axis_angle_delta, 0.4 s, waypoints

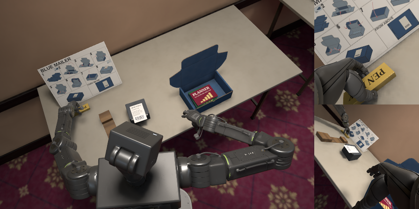R 401 -230 931, 14 10 -99, 81 56 17, 81, tips 12 -11 103, 18 90 104, 3 90 105, -11 91 102, -23 88 86. L 645 435 776, 9 -14 -99, -93 -36 -3, 36, tips 13 -9 104, 18 -58 105, 3 -58 105, -11 -56 103, -23 -75 92. Base. Camera -150 -121 2112, 50 4 -87, -7 -99 -9

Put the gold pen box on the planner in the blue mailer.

right rotation: 0.99 -0.13 0.01 0.1; thumb: 0.0 0.0 0.0; index: 0.0 0.0 0.0; middle: 0.0 0.0 0.0; ring: 0.0 0.0 0.0; little: 0.0 0.0 0.0
left position: 0.0 -0.1 1.4; gripper: 1.9; thumb: 0.1 -2.1 -0.3; index: -0.1 1.0 -0.2; middle: 0.0 0.5 -0.1; ring: 0.1 0.2 -0.1; little: 0.0 -0.1 0.0
base: 0.0 0.0 0.0
